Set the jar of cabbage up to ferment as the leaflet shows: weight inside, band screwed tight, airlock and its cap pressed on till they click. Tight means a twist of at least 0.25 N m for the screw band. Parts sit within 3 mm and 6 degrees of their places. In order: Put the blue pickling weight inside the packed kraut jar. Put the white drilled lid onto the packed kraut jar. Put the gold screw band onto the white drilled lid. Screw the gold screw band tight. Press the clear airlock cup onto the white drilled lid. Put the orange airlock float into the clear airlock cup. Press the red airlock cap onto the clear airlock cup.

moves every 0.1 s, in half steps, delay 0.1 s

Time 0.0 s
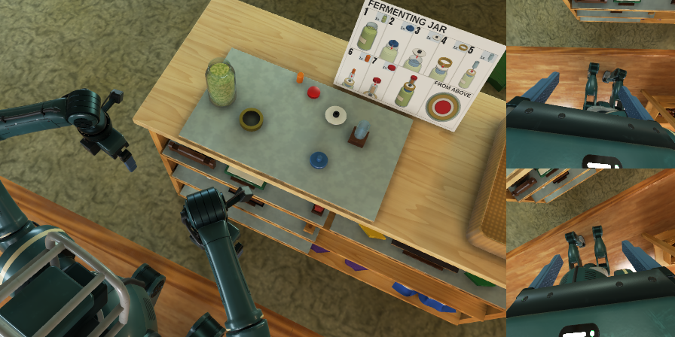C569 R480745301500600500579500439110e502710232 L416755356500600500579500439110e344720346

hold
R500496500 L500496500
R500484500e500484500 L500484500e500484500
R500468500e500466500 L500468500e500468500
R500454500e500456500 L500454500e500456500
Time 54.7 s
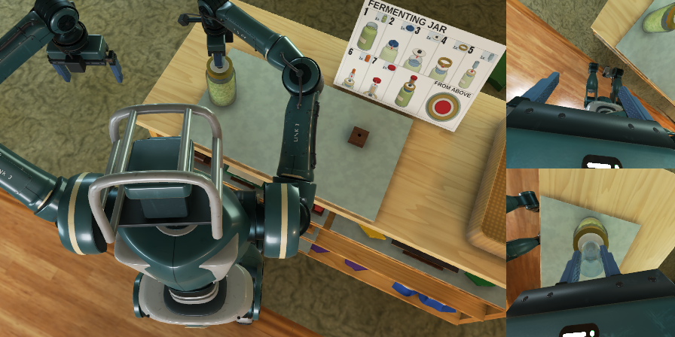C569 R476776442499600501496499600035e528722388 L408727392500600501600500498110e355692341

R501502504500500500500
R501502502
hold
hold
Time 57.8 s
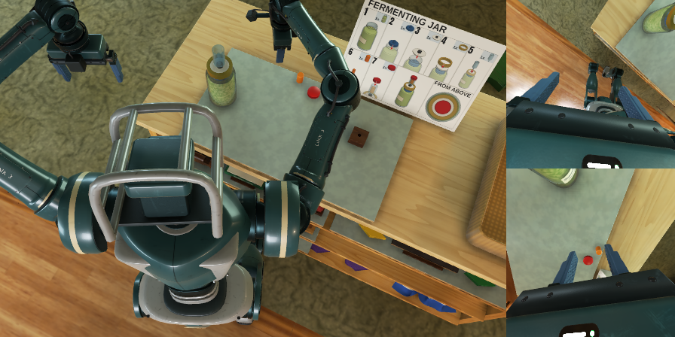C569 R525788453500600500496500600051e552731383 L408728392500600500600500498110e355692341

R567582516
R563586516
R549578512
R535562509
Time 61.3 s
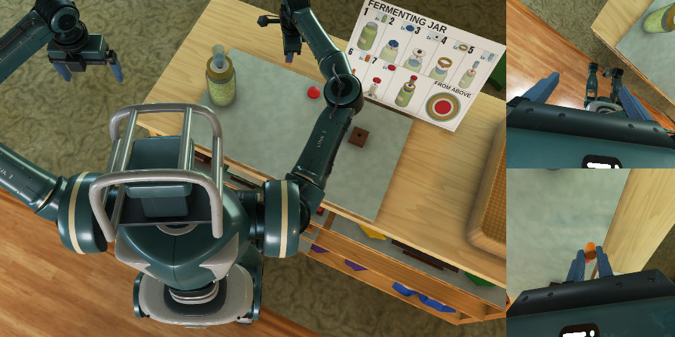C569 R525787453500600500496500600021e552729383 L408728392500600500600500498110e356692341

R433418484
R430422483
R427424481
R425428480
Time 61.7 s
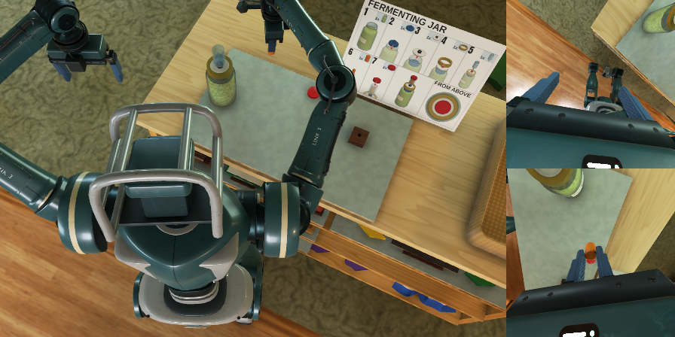C569 R511770450500600500496500600021e545721383 L408728392500600500600500498110e356692341

R421432482
R417438481
R412444480
R407458478
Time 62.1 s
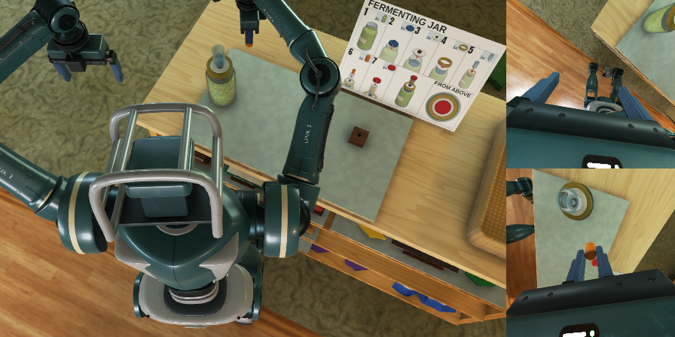C569 R494757446500600500496500600021e534715384 L408728392500600500600500498110e356692341

R407474478
R423494481
R447506487
R475510494
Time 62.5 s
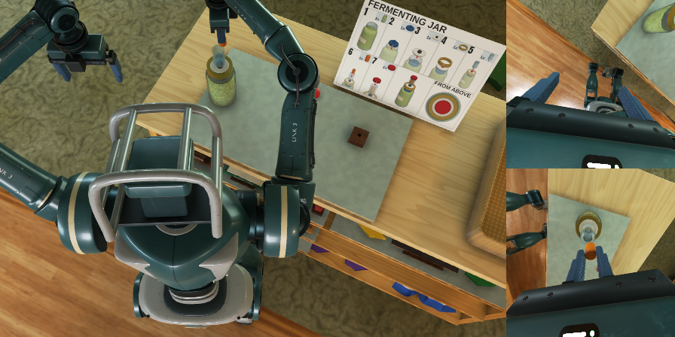C569 R478754442500600500496500600021e524713385 L408728392500600500600500498110e356692341

R491504499
hold
R500500500
R502502499
R500516500
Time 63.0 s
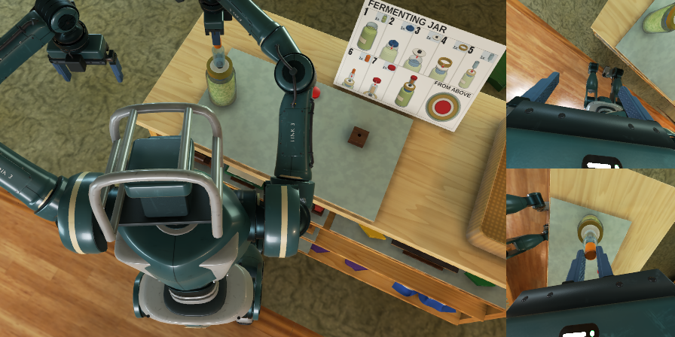C569 R477755442499600500496500600021e523714385 L408728392500600500600500498110e355692341

R500528500
R500536500
R500536500
R500534500
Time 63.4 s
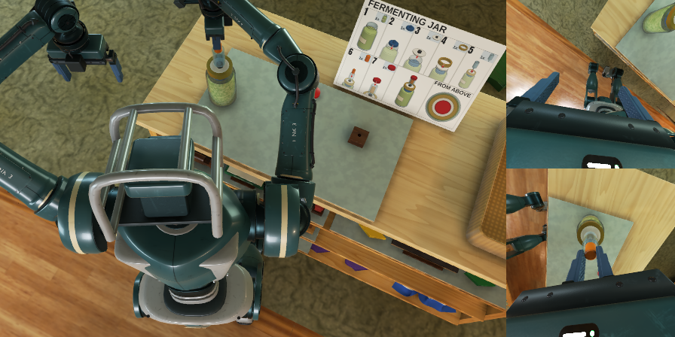C569 R476761442500600500496500600021e525716386 L408728392500600500600500498110e355692341

R500528500
R500518500
hold
hold
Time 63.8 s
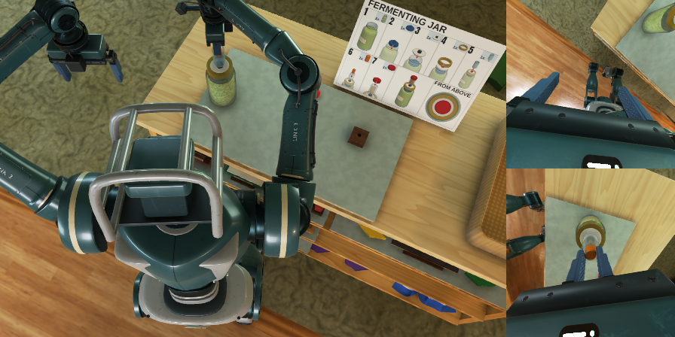C569 R476765442500600500496500600021e526718386 L408728392500600500600500498110e355692341

hold
R500500500500500500510
R500500500500500500508
hold
hold
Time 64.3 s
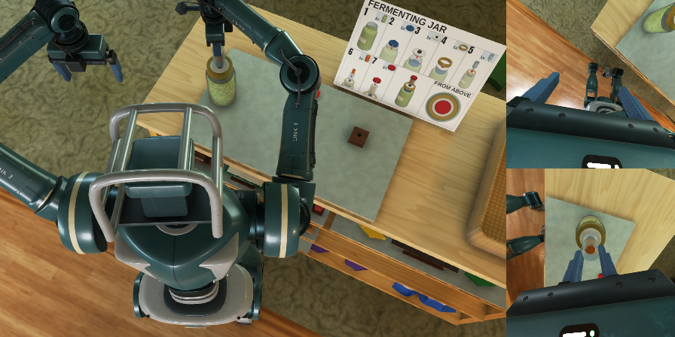C569 R476765442500600500496500600029e526718386 L408728392500600500600500498110e355692341

R508488499500500500504
R522470501
R546470503500500500508
R575492503
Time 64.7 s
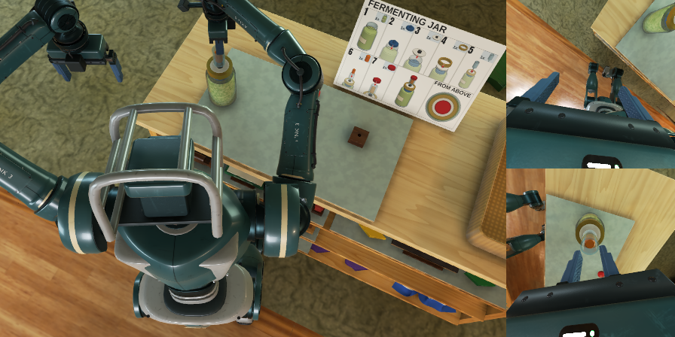C569 R481761442499600500496500600041e529716385 L408728392500600500600500498110e355692341

R595518504500500500508
R599534505
R594546502499500498508e570514483
R590554502
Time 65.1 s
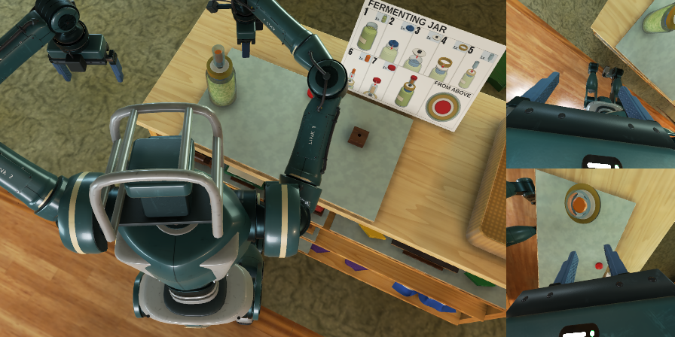C569 R501767443500600500496500600057e545718382 L408727392500600500600500498110e355692341

R588560502500500500508
R586564503
R582564504500500500505
R580568503
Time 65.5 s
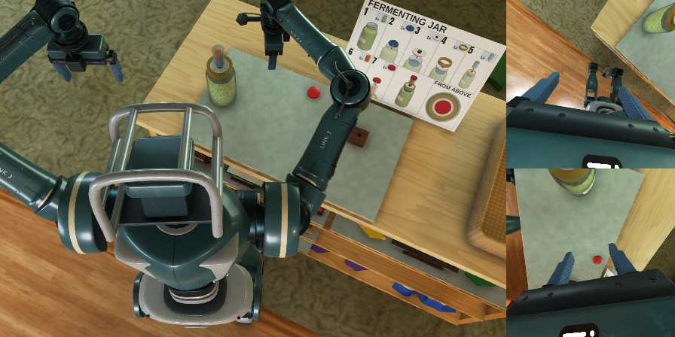C569 R519780443500600500496500600070e557724379 L408728392500600500600500498110e355692341

R578570504
R576574505
R575576503
R573578502
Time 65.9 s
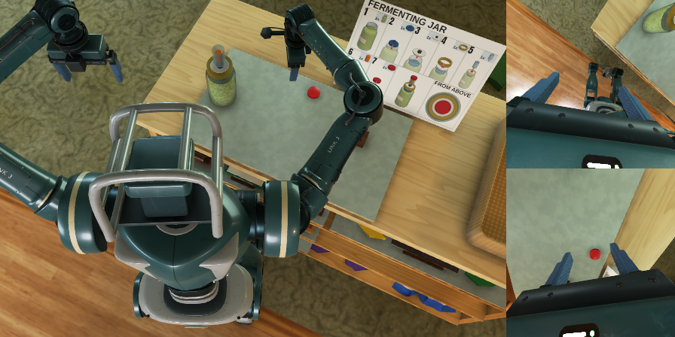C569 R535795444500600500496500600070e565732376 L408728392500600500600500498110e355692341

R569578503
R565578504
R559570504
R543554502
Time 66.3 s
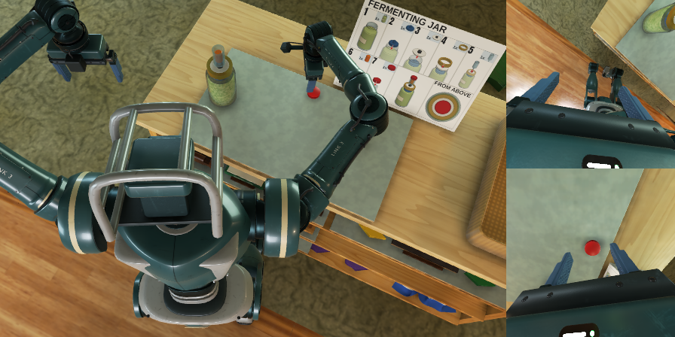C569 R548811444500600500496500600070e569740374 L408728392500600500600500498110e355692341

R526534501
R511514500
hold
hold
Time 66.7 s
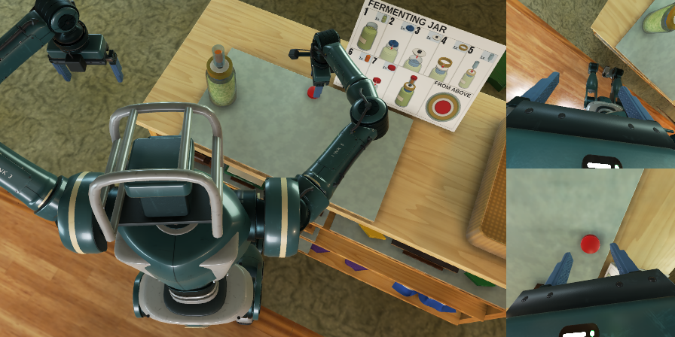C569 R552816444500600500496500600070e569742374 L408728392500600500600500498110e355692341

R500500500
hold
R500510500
R500526500
R500540500500500500489
R500544500
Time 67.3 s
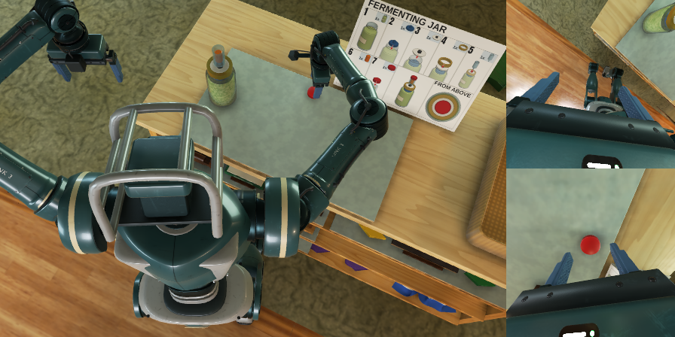C569 R552819444500600500496500600069e569744374 L408728392500600500600500498110e355692341

R500540500500500500488
R500530500e495508504
R500518500e497502503
hold
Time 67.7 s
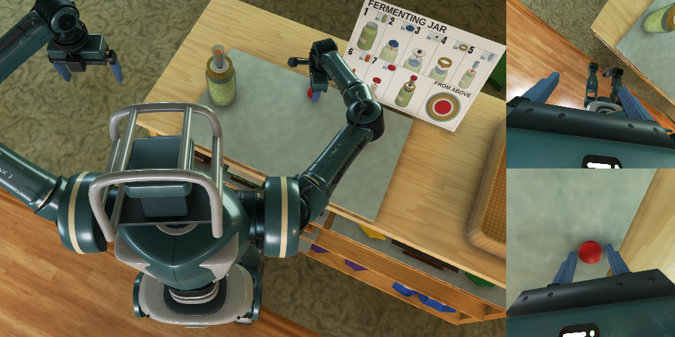C569 R552827444500600500496500600053e568747375 L408727392500600500600500498110e355692341

hold
hold
R500500500500500500478
hold
